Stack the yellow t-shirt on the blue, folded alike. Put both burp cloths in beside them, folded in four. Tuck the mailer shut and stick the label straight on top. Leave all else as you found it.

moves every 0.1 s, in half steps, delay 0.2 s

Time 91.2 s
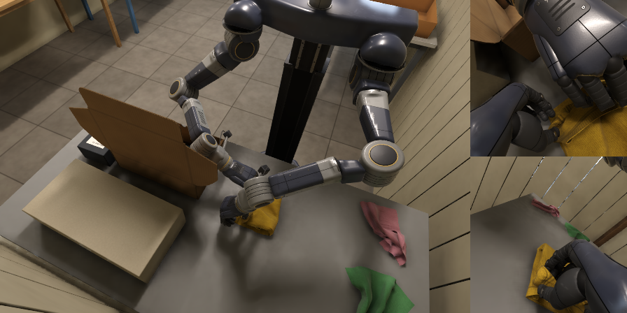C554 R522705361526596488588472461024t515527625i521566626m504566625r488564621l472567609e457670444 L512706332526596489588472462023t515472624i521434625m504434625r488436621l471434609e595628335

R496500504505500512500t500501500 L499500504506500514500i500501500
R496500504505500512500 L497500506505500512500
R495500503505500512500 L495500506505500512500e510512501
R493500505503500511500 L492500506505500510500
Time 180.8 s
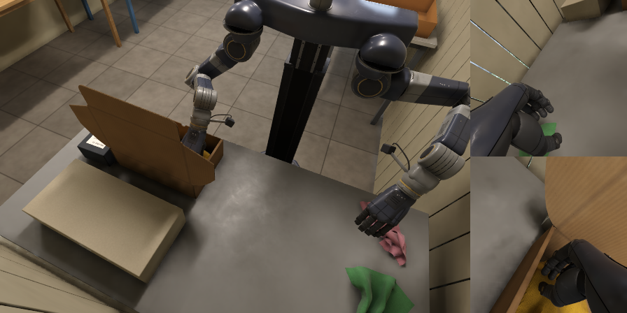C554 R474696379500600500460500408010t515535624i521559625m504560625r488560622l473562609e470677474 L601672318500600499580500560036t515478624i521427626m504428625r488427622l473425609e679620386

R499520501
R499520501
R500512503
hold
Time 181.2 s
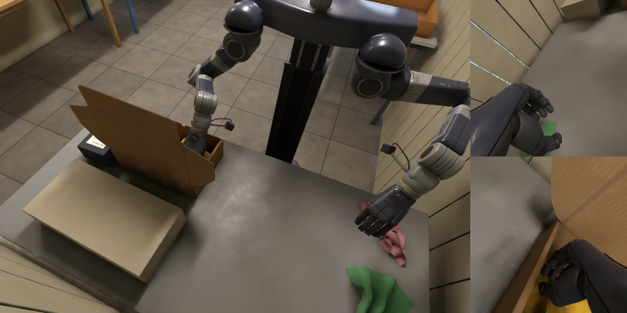C554 R474701379500600500460500408010t515535624i521559625m504560625r488560622l473562609e471677476 L601672318500600499580500560036t515478624i521427626m504428625r488427622l473425609e679620386

Rm499500500
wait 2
Rt500499501m500500501
R499504501
R499508501
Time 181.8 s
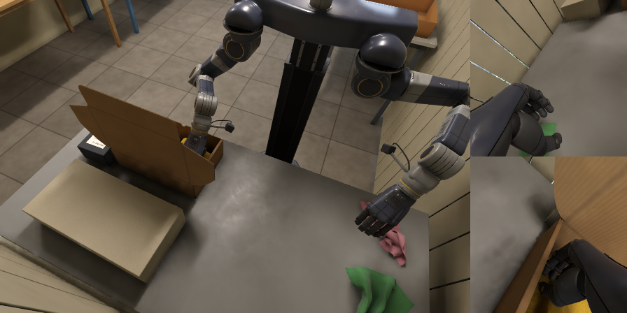C554 R474702379500600500460500408010t515534625i521559625m504559625r488560622l473562609e472677476 L601672318500600499580500560036t515478624i521427626m504428625r488427622l473425609e679620386

R500508503
R500506503m500502501
R499506501
R499506501t500499500
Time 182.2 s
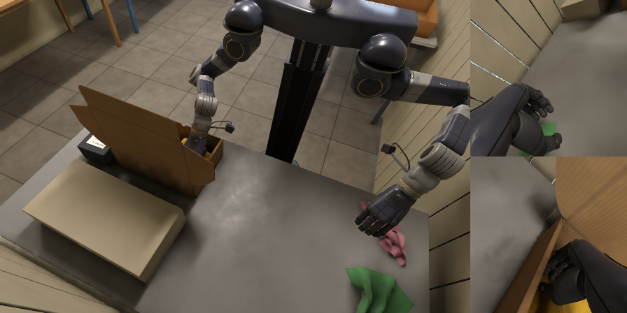C554 R474703379500600500460500408009t515534625i521559625m504558625r488560622l473562609e472677477 L601672318500600499580500560036t515478624i521427626m504428625r488427622l473425609e679620386

R500506503i500500501
R500508503m500503501
Rt500499499
R499506501
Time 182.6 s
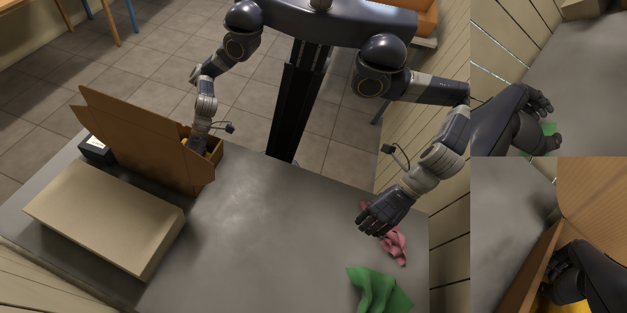C554 R474703379500600500460500408010t515534625i521559626m504558625r488560622l473562609e472677477 L601672318500600499580500560036t515478624i521427626m504428625r488427622l473425609e679620386

Ri500500499
R499508501
Rt499500501m500503501
Ri500499500m500501501r500495500l500495500
Rt501505499i500496499m500499500r500494500l500494500
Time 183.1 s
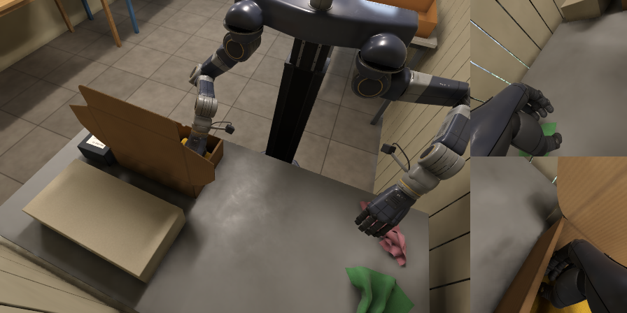C554 R474704379500600500460500408010t515534624i521559625m504558625r488560622l473562609e472677477 L601672318500600499580500560036t515478624i521427626m504428625r488427622l473425609e679620386

Rt501510497i500493499m500497500l500495500
Rt501507498i500496499r500497500l500497500
Rt500502499r500498500 L499498501
Rt500498500i500501500r500498500l500498500
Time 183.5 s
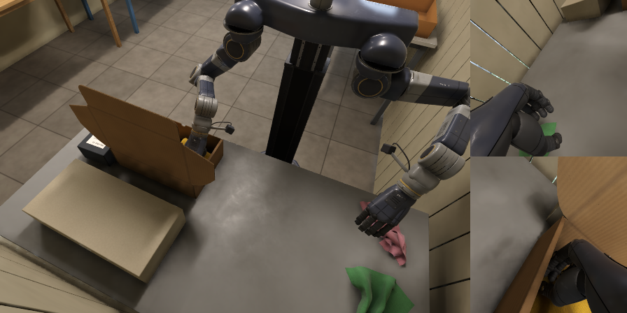C554 R474704379500600500460500408001t516539623i521554624m504556624r488554622l472556609e472677477 L601672318500600499580500560036t515478624i521427626m504428625r488427622l473425609e679621386

Rt499497501i500501501m500501501
Rt499497501
Rt499497502i500501501
Rt499497501
R500496503t499496501i500502500m500502501r500500499l500501500
R499486504t499491501i500507500m500508501r500508500l499507500
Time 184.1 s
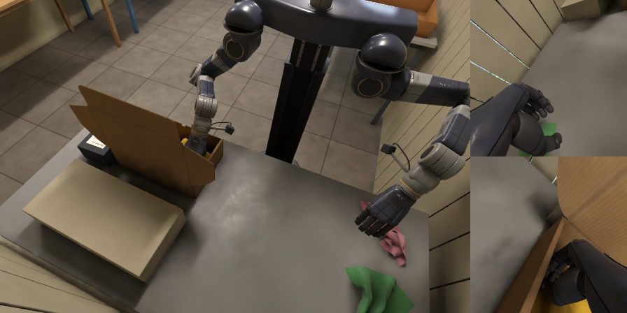C554 R474704379500600500460500408001t516539623i521555625m504555624r487553622l472553609e472677477 L601672318500600499580500560036t515478624i521427626m504428625r488427622l473425609e679620386

R499478504t499486501i500514500m500514501r500517501l499514500
R502472504t500486501i500515501m500514501r500514500l500514500
R500470503t500489500i500510500m500510500r500509499l501513500
R500470503499502499500t500495500r500506499l501509500
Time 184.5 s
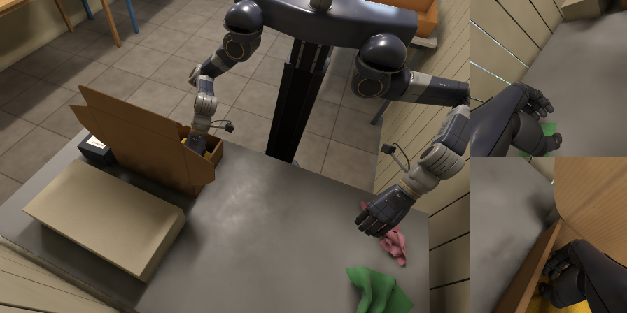C554 R474700379500600500460500408022t515528624i521565625m504566625r487564622l471564610e471677475 L601672318500600499580500560036t515478624i521427626m504428625r488427622l473425609e679620386

R500464506
R499456513
R500450518
R501448517
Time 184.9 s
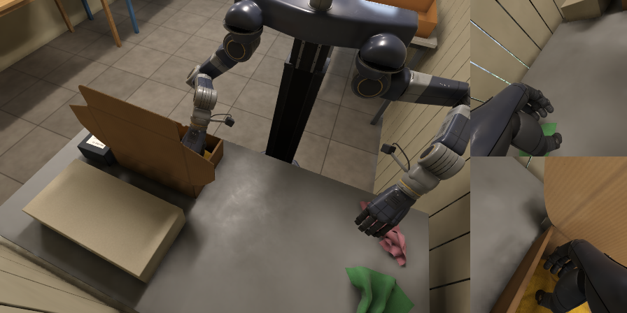C554 R474693380500600500459500409036t515521624i521572625m504573625r487572621l472575610e468676473 L601672318500600499580500560036t515478624i521427626m504428625r488427622l473425609e679620386

R501448517
R500448518
R497450521501496499500
R489456528503486500500
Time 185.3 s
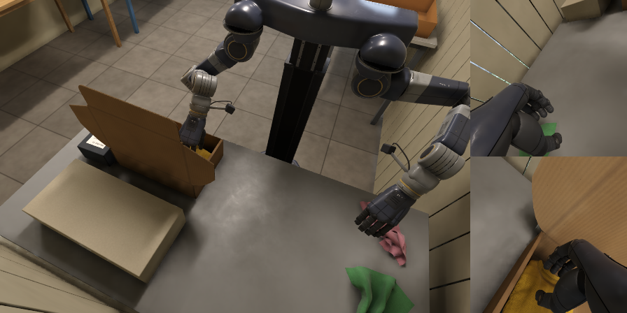C554 R474681384500600499459500409036t515521624i521572625m504573625r487573621l472575610e463673469 L601672318500600499580500560036t515478624i521427626m504428625r488427622l473425609e679620386

R485460532500478500500
R483462533500478500500e489478533
R486468528500482500500e490478526
R492484515e496488513
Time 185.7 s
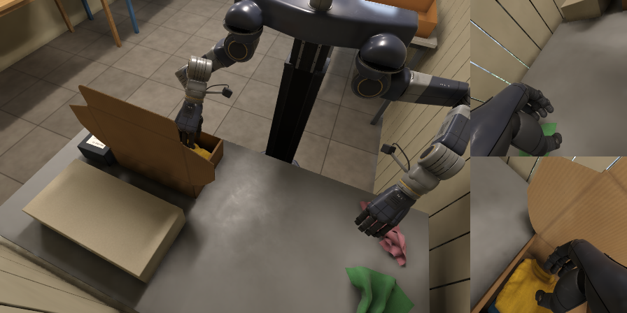C554 R471670390500600500472500404036t515521624i521572625m504573625r487573621l472575610e459668473 L601672318500600499580500560036t515478624i521427626m504428625r488427622l473425609e679620386

R499496504500498500500e499498504
hold
hold
R500500503 B498503500
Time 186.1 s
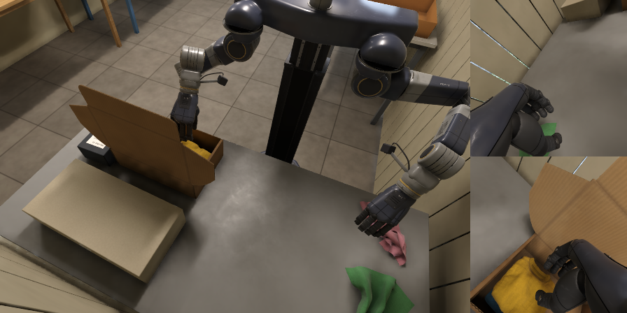C554 R471668392500600500476500403036t515521624i521572625m504573625r487573621l472575610e459667475 L601672318500600499580500560036t515478624i521427626m504428625r488427622l473425609e679620386

B491512500
B482525500
B476535500
B474538501
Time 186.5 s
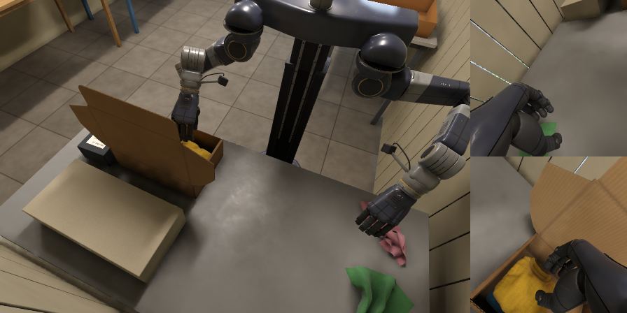C554 R473669393501600500476501403036t515521624i521572625m504573625r487573621l472575610e466667476 L604672319501600499580500559036t515478624i521427626m504428625r488427622l473425609e686620387

B477534501
B484523500
hold
hold
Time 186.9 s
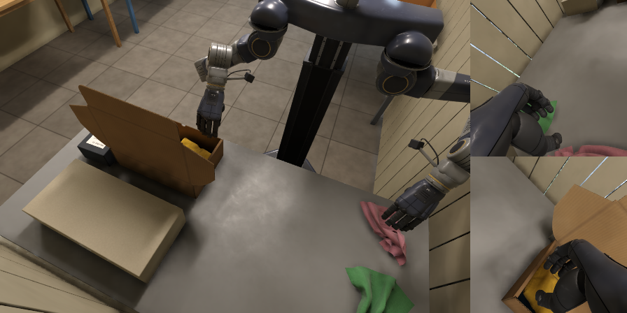C554 R496668397500600500476500403036t515521624i521572625m504573625r487573621l472575610e483667479 L627672323499600499580501560036t515478624i521427626m504428625r488427622l473425609e703620391

hold
hold
hold
hold
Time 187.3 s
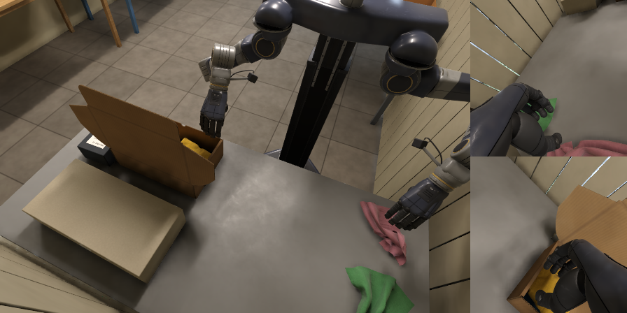C554 R493669397501600500476501403036t515521624i521572625m504573625r487573621l472575610e482667480 L623672323501600499580500559036t515478624i521427626m504428625r488427622l473425609e703620390

hold
hold
hold
hold
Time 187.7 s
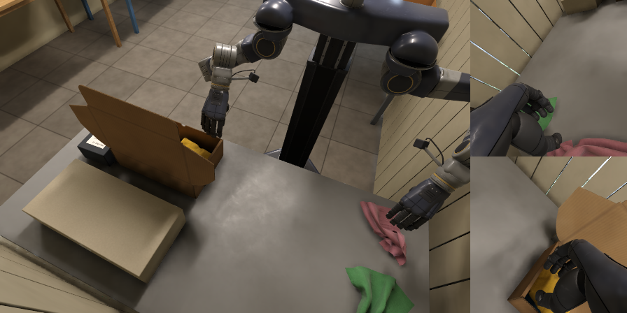C554 R494668397500600500476500403036t515521624i521572625m504573625r487573621l472575610e482667479 L625672323500600499580500560036t515478624i521427626m504428625r488427622l473425609e703620391

B500500501
B500500510
B500500524
B500500540
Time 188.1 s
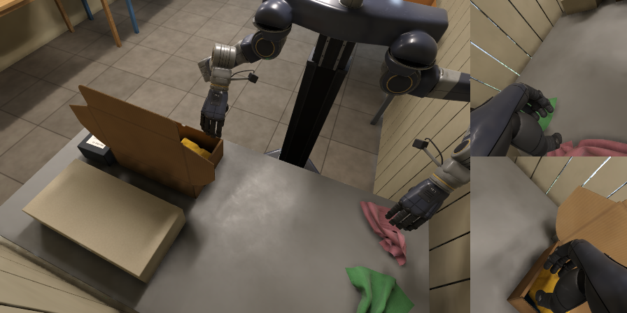C554 R494668396500600500477500403036t515521624i521572625m504573625r487573621l472575610e482667478 L625672323500600499580500560036t515478624i521427626m504428625r488427622l473425609e704620392

B500500552
B500500561
B500500567
B500500568
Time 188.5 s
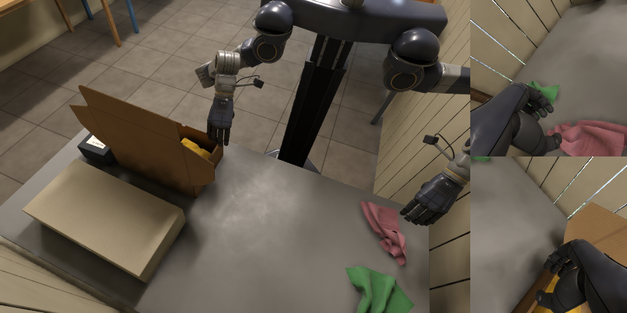C554 R504668382500600500492500400036t515521624i521572625m504573625r487573621l472575610e480667462 L645672330500600499570500572036t515478624i521427626m504428625r488427622l473425609e711620410

B500500565
B500500558
B500500548
B500500535
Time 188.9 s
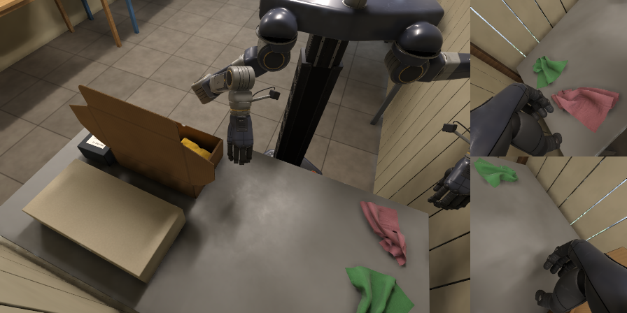C554 R520668366500600500512500401036t515521624i521572625m504573625r487573621l472575610e480667439 L669672343500600499554500584036t515478624i521427626m504428625r488427622l473425609e718620435

B500500520
hold
hold
hold
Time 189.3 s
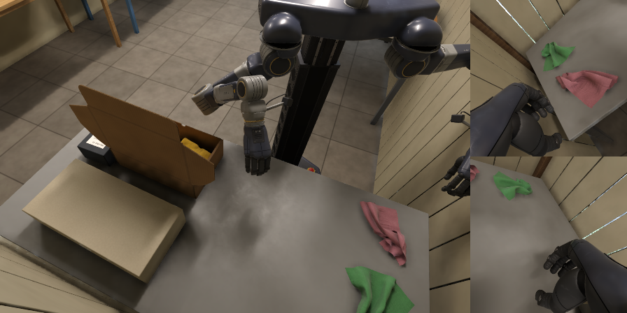C554 R527668361500600500519500402036t515521624i521572625m504573625r487573621l472575610e481667431 L676672349500600499548500588036t515478624i521427626m504428625r488427622l473425609e718620444

hold
hold
R535506499500502500500 L493504499500502500500
R571512499500504500500 L487508494500504500500
